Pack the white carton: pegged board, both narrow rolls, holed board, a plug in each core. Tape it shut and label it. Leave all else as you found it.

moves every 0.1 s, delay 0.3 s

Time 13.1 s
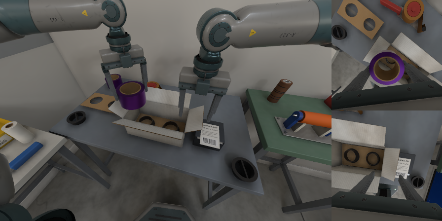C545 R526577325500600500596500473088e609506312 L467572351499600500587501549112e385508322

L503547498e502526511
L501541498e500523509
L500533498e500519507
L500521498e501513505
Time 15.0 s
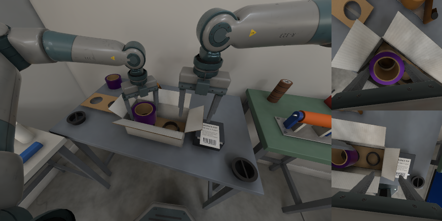C545 R526577325500600500596500473088e609506312 L474599350500600500587500549112e392520331

L500513499
L500513499
L500513498
L500512498
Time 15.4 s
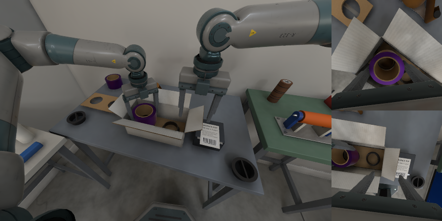C545 R526577325500600500596500473088e609506312 L474602350500600500587500549112e392522332

L500508499
hold
hold
hold
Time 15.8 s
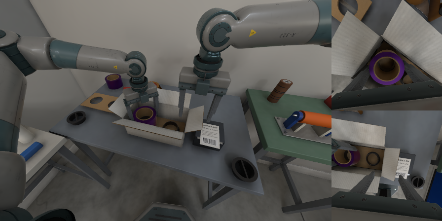C545 R526577325500600500596500473088e609506312 L474607350500600500587500549112e392525333

L500500499500500500510
hold
hold
hold
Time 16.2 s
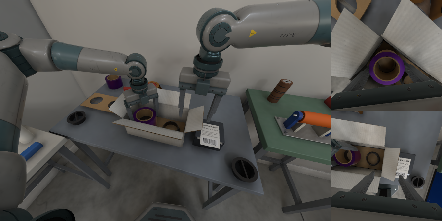C545 R526577325500600500596500473088e609506312 L474608350500600500587500549112e392525333

hold
hold
R500488499 L501487499
R500477499 L501474499e500485496
R500470499 L500457499e500476493
